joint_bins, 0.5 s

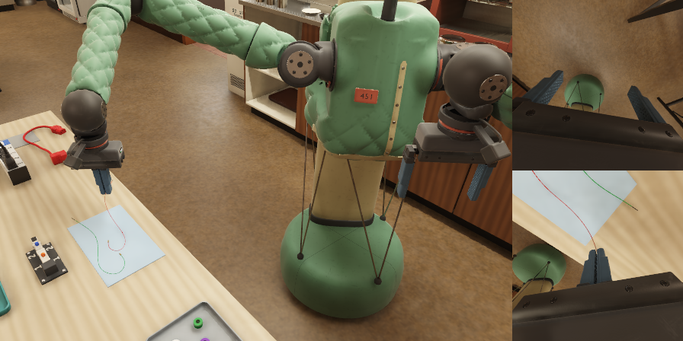R joints 21 112 -32 112 106 -74 2, 523 -710 52, 0 0 -100, 14 -99 0, 1. L joints 89 23 -64 103 95 -115 81, 693 -21 218, 0 0 -100, 0 -100 0, 110. Torso joints 459. Camera 1252 -299 644, -81 -5 -58, -7 100 0

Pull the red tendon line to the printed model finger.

127 129 130 125 131 126 141 12 128 128 128 128 128 128 128 255 128
